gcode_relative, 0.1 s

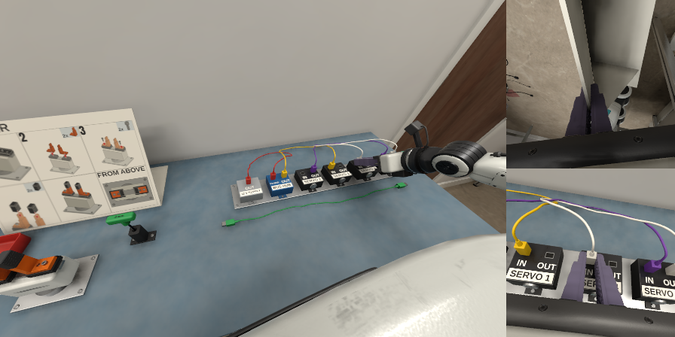R 429 -547 911, 71 -9 -69, -12 -99 1, 15. L 18 616 809, -21 -49 -85, 96 5 -27, 3. Base. Head -20 46. Camera 146 -28 1332, 65 -24 -72, -34 -94 0

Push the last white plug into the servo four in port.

T1 G91 G1 X0.0 Y0.0 Z0.0 A0.0 B0.0 C0.0 S27.9
T2 G91 G1 X0.0 Y0.0 Z0.0 A0.0 B0.0 C0.0 S0.4
